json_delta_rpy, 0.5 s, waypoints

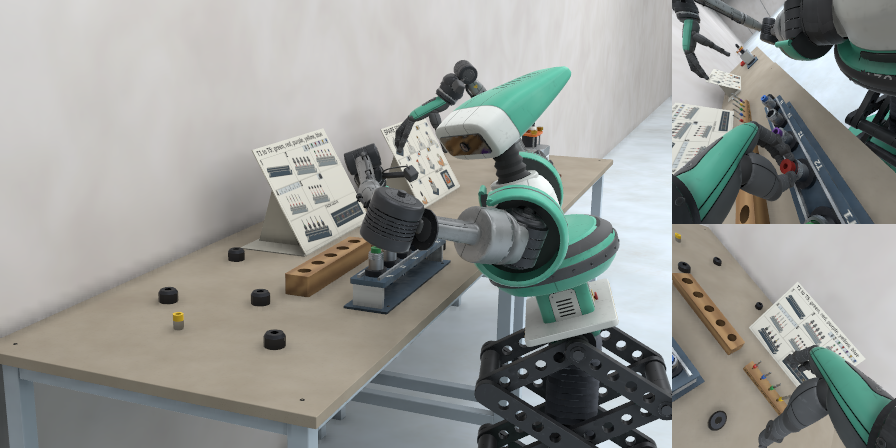R 359 -421 1062, 0 0 -100, 99 10 0, 96, tips 15 -12 123, 21 106 124, 4 106 125, -13 107 122, -28 104 102. L 382 -4 930, -1 -3 -100, 26 96 -3, 12, tips 15 -32 124, 24 -58 125, 6 -60 125, -10 -43 56, -22 -42 51. Base. Camera 87 2038 1473, 19 -95 -24, -98 -20 0

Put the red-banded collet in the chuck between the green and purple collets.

{"right": {"position": {"x": 0.0, "y": 0.1, "z": 0.0}, "thumb": {"thumb_x": -0.1, "thumb_y": 0.0, "thumb_z": 0.0}}, "left": {"position": {"x": 0.6, "y": 0.9, "z": 10.2}, "rotation": {"roll": 0.0, "pitch": 0.0, "yaw": 0.3}, "grip": 0.19, "thumb": {"thumb_x": -0.4, "thumb_y": 3.6, "thumb_z": 0.5}, "index": {"index_x": 0.3, "index_y": -4.0, "index_z": 0.3}, "middle": {"middle_x": 0.0, "middle_y": -3.6, "middle_z": 0.5}, "ring": {"ring_x": 0.2, "ring_y": 0.1, "ring_z": 0.0}, "little": {"little_x": 0.6, "little_y": 0.6, "little_z": 0.7}}}
